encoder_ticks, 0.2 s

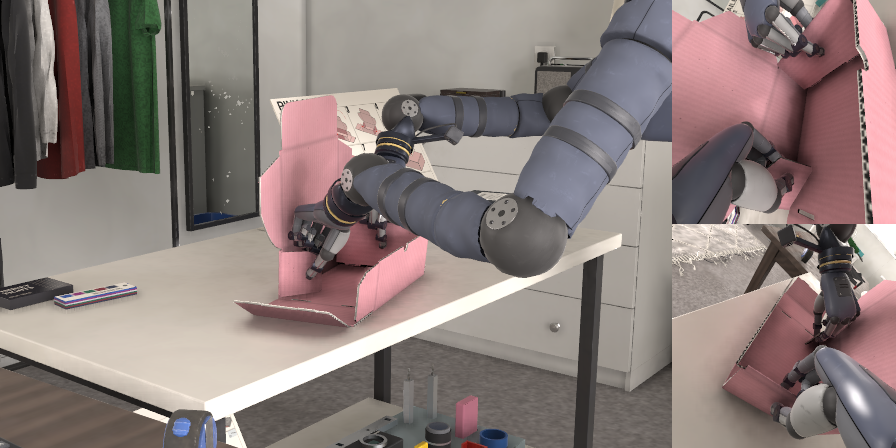R joints 50 27 -59 80 81 -68 -51, 532 -58 56, 1 -2 -100, 2 100 -2, 2, tips 16 37 123, 16 64 125, 6 44 67, -10 42 60, -22 40 55. L joints 24 32 -39 97 36 -44 -22, 580 133 39, 40 6 -92, -57 79 -20, 0, tips 15 -44 121, 16 -55 124, 6 -46 62, -10 -43 56, -22 -42 51. Torso joints 718. Base. Camera -44 1423 413, 40 -89 -21, -91 -41 0
2616,2350,1371,2956,2965,1278,1467,2,16,37,123,16,64,125,6,44,67,-10,42,60,-22,40,55,2318,2409,1610,3149,2453,1547,1801,0,15,-44,121,16,-55,124,6,-46,62,-10,-43,56,-22,-42,51,718,0,0,2048

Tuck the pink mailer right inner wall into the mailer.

2608,2335,1369,2918,2966,1287,1440,0,18,55,116,19,45,118,6,44,68,-10,42,59,-22,41,54,2322,2402,1597,3107,2469,1559,1783,0,19,-69,108,23,-26,108,6,-45,63,-11,-43,56,-22,-42,51,717,0,0,2048
